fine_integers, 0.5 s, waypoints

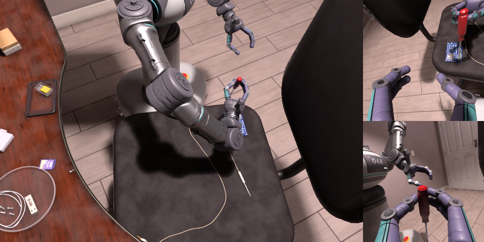R 317 -189 657, -9 97 22, 98 12 -14, 9, tips 0 -11 96, 8 9 97, -8 10 96. L 305 -57 664, 64 -47 -62, -75 -56 -35, 35, tips 0 23 96, 8 -23 97, -8 -23 97. Camera 337 -774 1344, -17 51 -85, 95 31 0
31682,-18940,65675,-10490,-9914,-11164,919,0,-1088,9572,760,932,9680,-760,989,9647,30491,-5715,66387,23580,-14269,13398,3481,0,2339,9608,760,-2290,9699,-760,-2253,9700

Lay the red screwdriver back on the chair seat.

30222,-23026,64519,-10723,-15172,-6593,0,0,202,8979,760,-152,9242,-760,67,9289,29573,1112,66746,26515,-15813,9510,3461,0,2348,9605,760,-2224,9696,-760,-2179,9695
